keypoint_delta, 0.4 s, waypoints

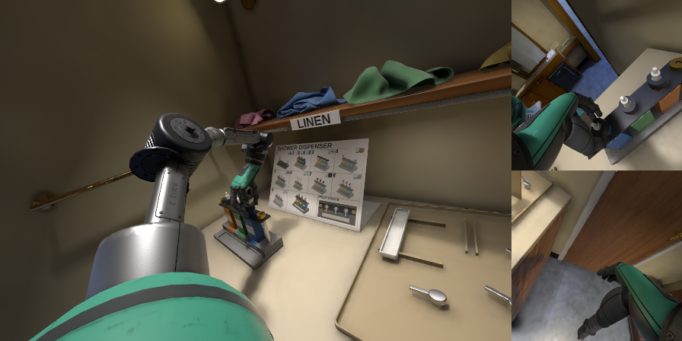R 371 346 -166, 0 100 0, 91 0 41, 96, tips 15 -12 123, 21 106 124, 4 106 125, -13 107 122, -28 104 102. L -102 274 588, 1 100 -1, 87 0 50, 34, tips 15 -21 124, 24 -70 125, 7 -71 125, -10 -40 66, -22 -39 59. Base. Head 67 9. Camera 439, -8 27 96, 96 27 0

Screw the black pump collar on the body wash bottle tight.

R499500500500499501500499499 L499500501489499508514499491t500499500i500502500m500503500r500500500l501499499 B500500500 E500500
